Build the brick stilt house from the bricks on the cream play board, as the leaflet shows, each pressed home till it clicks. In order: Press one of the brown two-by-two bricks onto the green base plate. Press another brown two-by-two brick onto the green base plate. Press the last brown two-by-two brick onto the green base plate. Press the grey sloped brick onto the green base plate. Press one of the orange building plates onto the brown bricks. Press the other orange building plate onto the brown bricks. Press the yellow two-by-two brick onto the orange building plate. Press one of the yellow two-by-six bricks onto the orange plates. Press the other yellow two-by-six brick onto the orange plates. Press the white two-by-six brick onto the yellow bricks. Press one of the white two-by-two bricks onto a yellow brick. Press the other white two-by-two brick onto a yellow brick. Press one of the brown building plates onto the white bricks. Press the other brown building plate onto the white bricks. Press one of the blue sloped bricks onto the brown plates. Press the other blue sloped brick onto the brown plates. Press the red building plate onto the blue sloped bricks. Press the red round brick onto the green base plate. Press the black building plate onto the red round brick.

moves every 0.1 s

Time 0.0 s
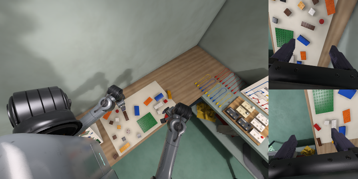C563 R557677288500600500442500582094e524638204 L471683314500600500443500582094e408637250 E556565

hold
R500502500 L500502500
R500509500e500509500 L500509500e500509500
R500517500e500518500 L500517500e500518500
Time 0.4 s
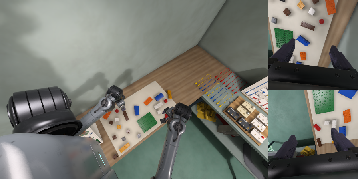C563 R557678288500600500442500582094e524636204 L471684314500600500443500582094e408636249 E556564

R500523500e500522500 L500523500e500522500
R500525500e500521500 L500526500e501521499
R500524500e500521499 L500524500e501520499
R500521499e500520500 L500520500e500520500
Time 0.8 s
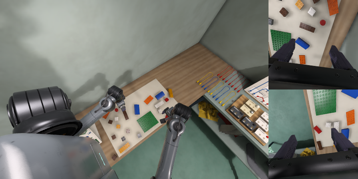C563 R557679288500600500442500582094e524638204 L471685314500600500443500582094e409637249 E556565

R500519500e500520500 L500519500e500520500
R500519500e500520500 L500519500e500520500
R500515500e500520501 L500515500e499520501
R500508500e501514501 L500508500e499515502
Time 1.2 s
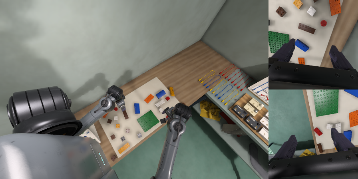C563 R557677287500600500442500582094e524637204 L471684314500600500443500582094e409636249 E556565

L500502500
hold
hold
hold
hold
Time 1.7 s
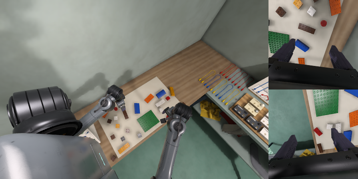C563 R557677287500600500442500582094e524638204 L471683314500600500443500582094e408637250 E556565

B501499502
B502497507
B503494514
B505492521
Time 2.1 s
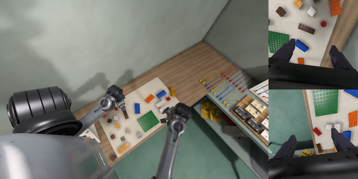C563 R557677288500600500442500582094e524638204 L471683314500600500443500582094e408637249 E556565

B507489528
B509487534
B511484540
B513482546
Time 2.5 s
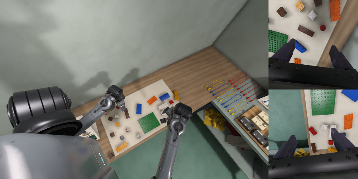C563 R557677287500600500442500582094e525638205 L471683314500600500443500582094e409637248 E556565

B514480551
B515478556
B517476561
B518475566
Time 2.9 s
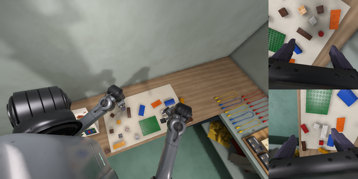C563 R557677287500600500442500582094e524638204 L471683314500600500443500582094e409637249 E556565

B519474570
B521472573
B522471576
B522470578
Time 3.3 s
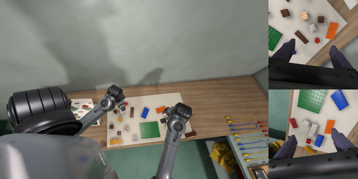C563 R557677287500600500442500582094e526637206 L470683314500600500443500582094e410637247 E556565

B522469580
B523469581
B523469582
B523469583
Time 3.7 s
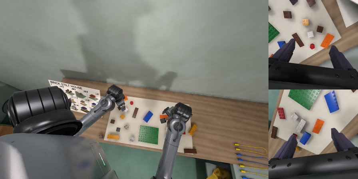C563 R557677287500600500442500582094e524638204 L471683314500600500443500582094e409637249 E556565

B523469583
B523469582
B523469581
B522470578
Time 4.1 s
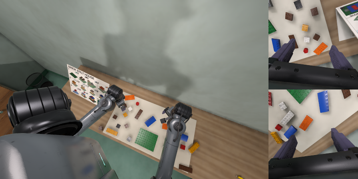C563 R557677287500600500442500582094e524638205 L471683314500600500443500582094e409637249 E556565

B521471576
B521472573
B520473570
B518474566
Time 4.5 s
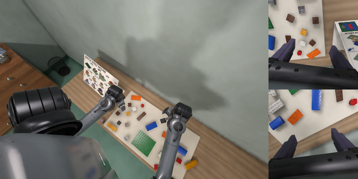C563 R557677287500600500442500582094e524638204 L471683314500600500443500582094e409637249 E556565

B517476562
B516478557
B514480552
B512482547
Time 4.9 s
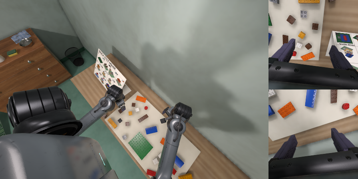C563 R557677288500600500442500582094e524638204 L471683314500600500443500582094e408637249 E556565

B511484540
B509486534
B507489529
B506492522
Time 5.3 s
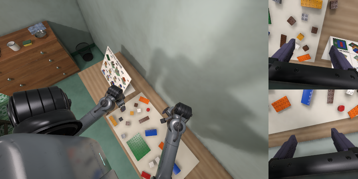C563 R557677287500600500442500582094e524638204 L471683314500600500443500582094e408637249 E556565

B504494515
B502496509
hold
hold
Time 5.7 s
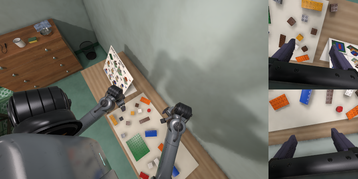C563 R557677287500600500442500582094e524638204 L471683314500600500443500582094e408637250 E556565

hold
hold
hold
E487501
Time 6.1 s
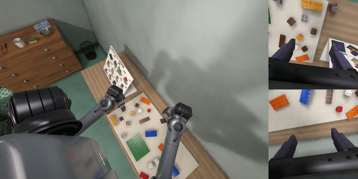C563 R557677288500600500442500582094e524638204 L470683314500600500442500582094e408637249 E555565

E462502
E428504
E397506
E375508
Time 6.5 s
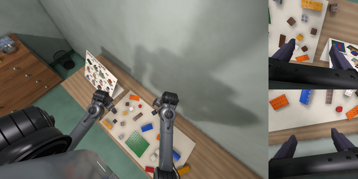C564 R543677301500600500424500565094e532637212 L453683305500600500424500565094e409637227 E541565

E366509
E371508
E390507
E422505
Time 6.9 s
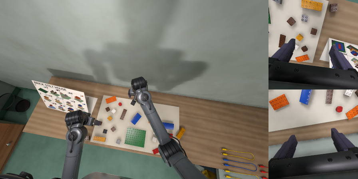C566 R499676317500600500400500509094e541637238 L423683268500600500400500509094e432636179 E506568

E456503
hold
hold
hold
hold
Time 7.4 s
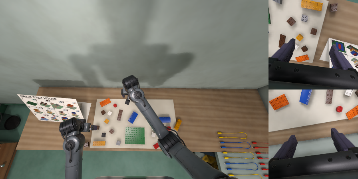C567 R492676316500600500400500499094e541637242 L421683260500600500400500499094e439636172 E500568

hold
hold
L502507508500496500460
L504515516500491500460
L506524525500486500460
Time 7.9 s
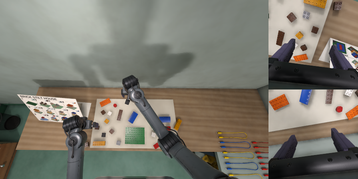C567 R491676316500600500400500499094e541637242 L422687265500600500401500489089e438638175 E500568

L507531530500482500500
L508536535500480500464
L509539537501480500500
L509540536501480500500
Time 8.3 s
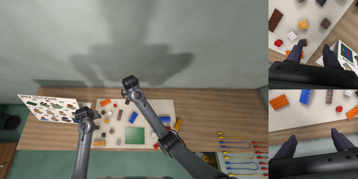C567 R491676316500600500400500499094e541637242 L425704280500600500408500460054e437643190 E500568

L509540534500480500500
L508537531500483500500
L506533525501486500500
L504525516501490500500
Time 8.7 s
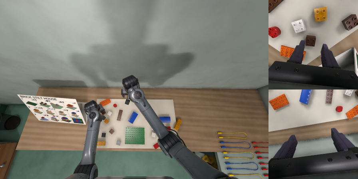C567 R491676316500600500400500499094e541637242 L428720293500600500421500439046e442645206 E500568

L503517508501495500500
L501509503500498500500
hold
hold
